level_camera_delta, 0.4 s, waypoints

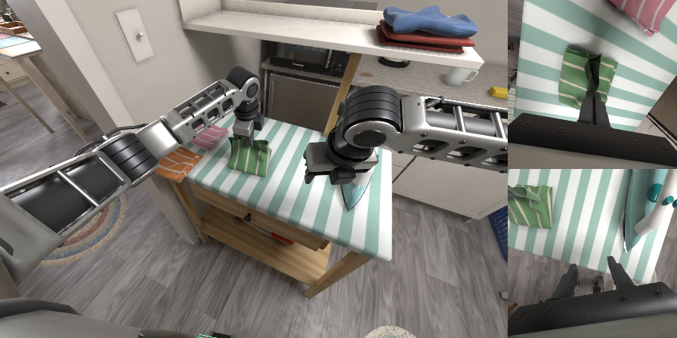R 156 338 271, 4 95 30, 100 -5 3, 54. L -12 403 472, 6 98 18, 29 -19 94, 2. Base. Head 9 49. Camera 1355, 0 75 66, 100 0 0

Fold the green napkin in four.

R500500500 L505523521495496502498 B500500500
